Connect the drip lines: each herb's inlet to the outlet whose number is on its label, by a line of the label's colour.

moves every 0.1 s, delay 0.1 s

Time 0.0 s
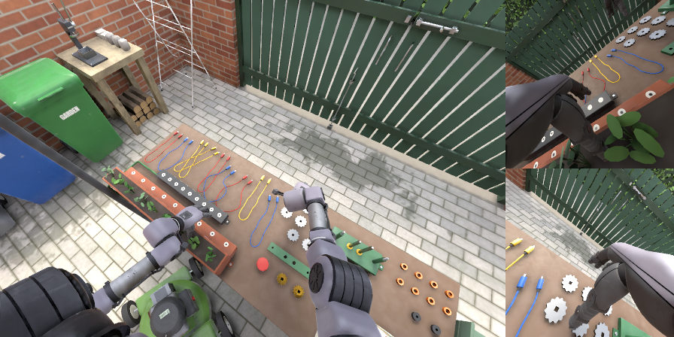C559 R549707340500600500557500582096t515488623i526605624m505606625r484606622l460602603e542610252 L444707308500600500443500418096t515512623i526395624m505394625r484394622l460398603e387636223 E535559

hold
Rm500498500
Rm500481499r501490501l500498501
Rm500456485r504458494l505476507
Rm500446462r505437467l511447495
Ri500499500m500461457r503451447l512441467
Rm500484471r501480455l507464454
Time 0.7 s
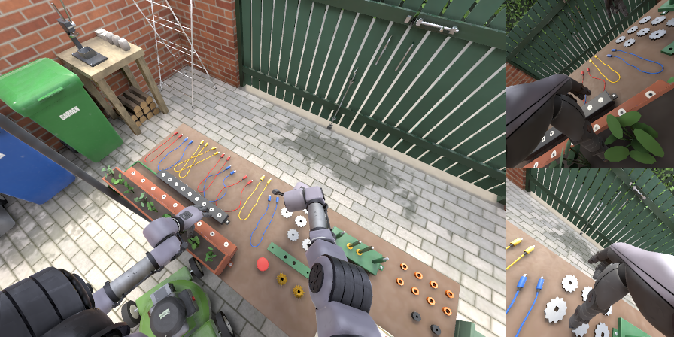C559 R549707340500600500557500582080t515488623i526605624m505559607r488560612l467572609e542610252 L444707308500600500443500418096t515512623i526395624m505394625r484394622l460398603e387636223 E535559

Rm500496488l501492467
Ri500501500m500499494r500501493l499502486
Ri500499501m500500495l500501494
R506499501501502500500t500503501i499492501m500500497r500500499 L501499501
R515497502503505500500t500507501i499488501 L503497503501500499500
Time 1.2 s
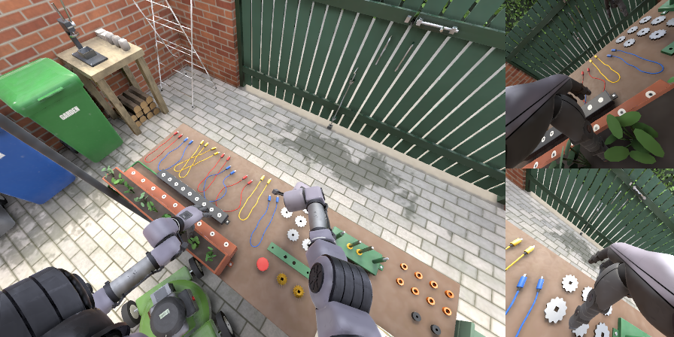C559 R549707340500600500557500582072t515488623i526605625m505543575r489540566l473538561e542610252 L444707308500600500443500418096t515512623i526395624m505394625r484394622l460398603e387636223 E535559

R532493503506510499500t500510501i499488500 L506493506503501498500
R549487505509515499500t500510500i499490495 L508489509505502498500
R561484505511517500500t500510498i499490491 L511484512506502497500
R566480504513519499500t500510493i499491487 L514481514507502496500
R567478503514519499500t500511489i499491489 L516477516508502495500
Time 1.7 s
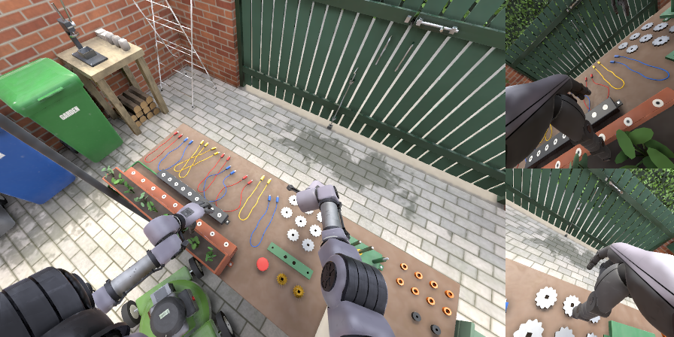C559 R568702342502599512572490569047t515502624i524584621m505543574r489540566l473537560e549607252 L447702312503600506442507419096t515512623i526395624m505394625r484394622l460398603e387636224 E535559

R566475502515519500500t500510487i499491494 L517474518509502495500
R566474499515518500500t500510491i499491498 L518471518509503495500
R564471498516517499500t500510495i499490499 L518470517510503495500
R562470496516515499500t500510498i499490499 L518469516510503494500
R563468495517515500500t500510500i499495500 L518467515511503494500
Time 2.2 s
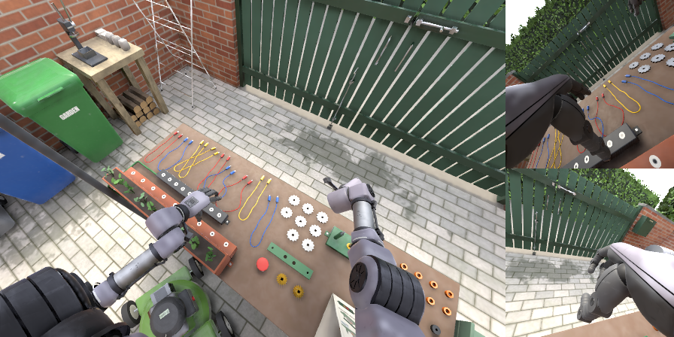C559 R603689343510593536590476537022t515519609i523569610m505543574r489540566l473537560e560603251 L456688321513597522440525424096t515512623i526395624m505394625r484394622l460398603e388638228 E535559

R562467492517515500500t500509500i499495500 L517467514511503494500
R559465490518514500500t500507500 L516469512510503494500
R556465489518513500500t501497499i500496499 L515470511509503495500
R553465489517512501500t501505496i499488494m500500497r500500498l500500498 L513472509508503496500
R545470489514510501500t500498500i500501500m500501500r500500501l500501500 L510476507507502496500
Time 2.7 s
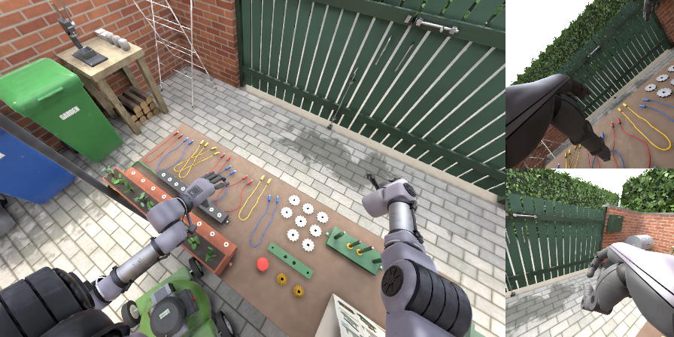C559 R635670340522577560595470504007t516530608i522560609m505543574r489540566l473537560e571596248 L466671329524589538439544434096t515512623i526395624m505394625r484394622l460398603e390639231 E535559

R535475490512507500500t499502501i500504502m500500501r500500501l500500501 L509480506506502496500
R522484492508505500500r500500501l500500501 L507485504505502497500
R511491496504503500500 L504490502503501498500
R505496499t500501500 L502494501
L501497500501500500500
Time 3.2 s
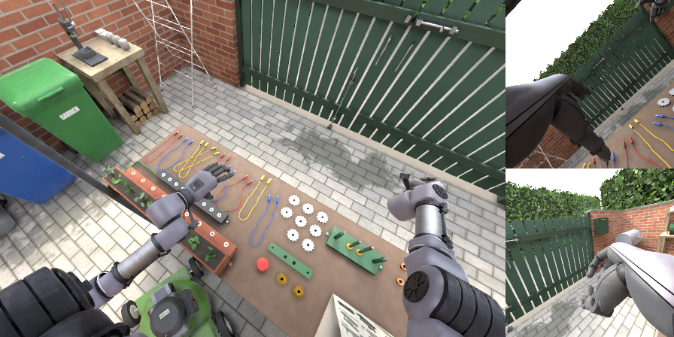C559 R652658336529565570595472487005t515532608i522560610m505543574r489540566l473538560e577593245 L470661332530584545440554441096t515512623i526395624m505394625r484394622l460398603e390640234 E535559

hold
R500500500
R500500500
R501500499501500500500
R505501497502499500500
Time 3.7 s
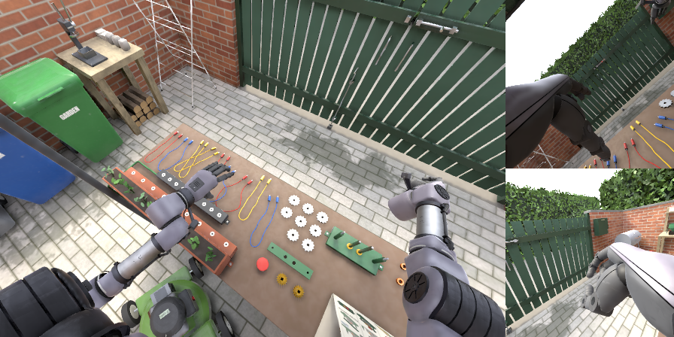C559 R652658336529565570595471487005t515532608i522560610m505543574r489540566l473538560e577594245 L470660332530583546440554441096t515512623i526395624m505394625r484394622l460398603e390640234 E535559

R511501494503498499500
R519502489504497499500
R525502483506496499500
R532502477508494499500
R535500471509492498500e519521471
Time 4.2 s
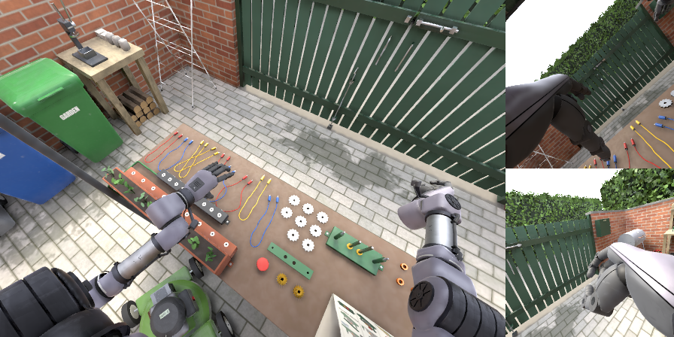C559 R659659332527560575595471489005t515532608i522560610m505543574r489540566l473538560e581597240 L470660332530583546440554441096t515512623i526395624m505394625r484394622l460398603e390640234 E535559

R538499462509490497500e521525463
R538495454509488496500e522524458
R535493448508486495500 L500501500
R530489442506483494500
R523486435504480494500
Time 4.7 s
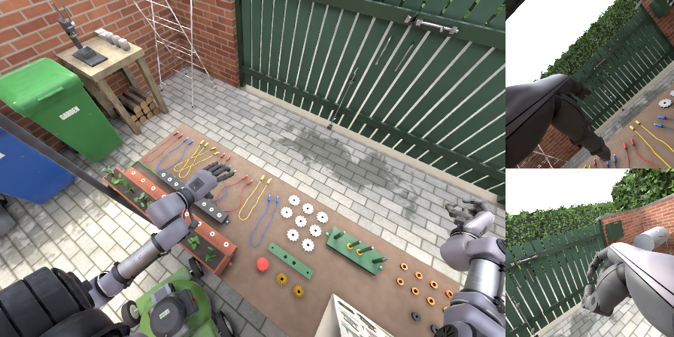C559 R678656312514547587594467503005t515532608i522560610m505543574r489540566l473538560e592609222 L470660332531583546440554441096t515512623i526395624m505394625r484394622l460398603e390640234 E535559

R514483430502478494500
R501482429498475494500
R490482426494472495500
R481482425491471496500
R472484426487471497500
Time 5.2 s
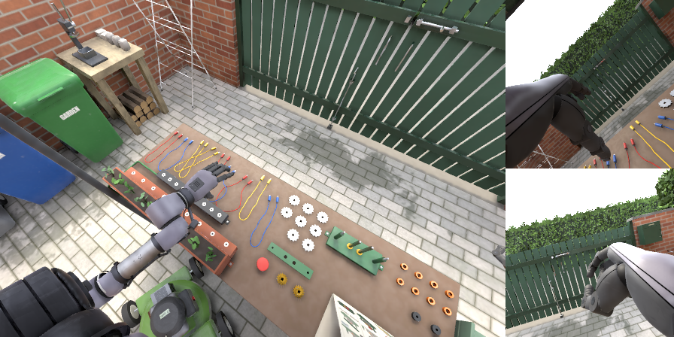C559 R681648275482548586581458541005t515532608i522561610m505543574r489540566l473538560e601615190 L470660332531583546440554441096t515512623i526395624m505394625r484394622l460398603e390640234 E535559

R465485425483469499500
R461486426480469501500
R460486428478471502500
R460487430476473503500
R462486433475475504500
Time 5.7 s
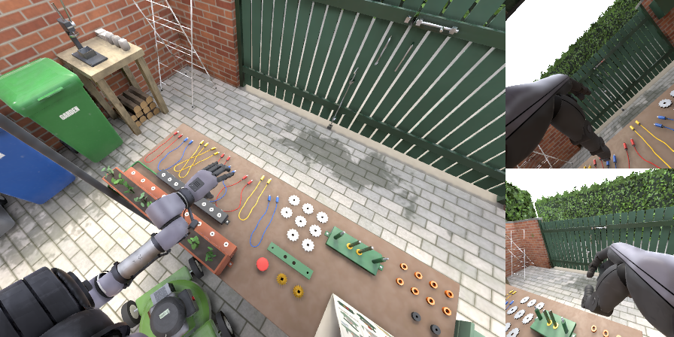C559 R663642236447570548547478585005t515532608i522561610m505543574r489540566l473538560e604608160 L470660332531583546440554441096t515512623i526395624m505394625r484394622l460398603e390640234 E535559

R467485440476477505500
R472485447478480505500
R476485453480483504500
R480485461482487503500
R486488472486490503500
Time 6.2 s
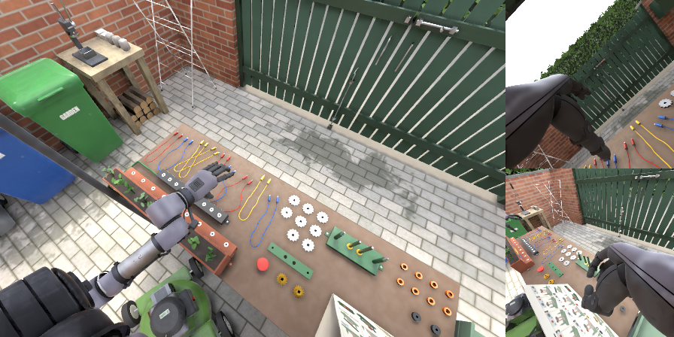C559 R645634203434574493511519597005t515532608i522561610m505543574r489540566l473538560e605595145 L470660332531583546440554441096t515512623i526395624m505394625r484394622l460398603e390640234 E535559

R491491481491493502500
R495496490495496501500
hold
hold
R500500501
